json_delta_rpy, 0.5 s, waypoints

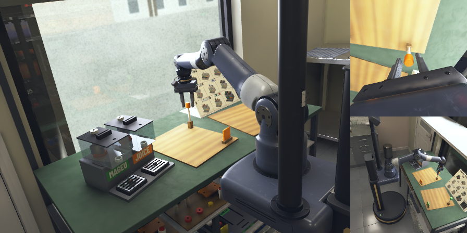R 701 -189 138, 0 0 -100, 86 52 0, 39. Base. Camera -357 668 620, 75 -55 -37, -62 -77 -13

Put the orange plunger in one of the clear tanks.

{"arm": {"position": {"x": -0.1, "y": 0.0, "z": 0.0}, "grip": 0.00}, "base": {"forward": 0.0, "left": 0.1, "turn_left": 0.0}}
